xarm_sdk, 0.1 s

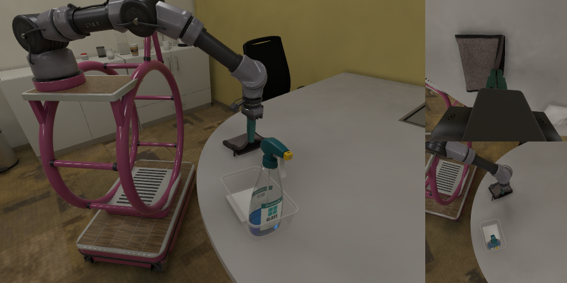R 242 661 43, 0 0 -100, 80 60 0, 2. Camera 1045 665 515, -84 -16 -51, -16 99 -5
arm.set_servo_cartesian([241.9, 661.0, 43.0, -179.9, 0.1, 126.5])
arm.set_gripper_position(25)

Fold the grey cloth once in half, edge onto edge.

arm.set_servo_cartesian([246.8, 664.9, 29.2, -180.0, 0.0, 126.5])
arm.set_gripper_position(2)
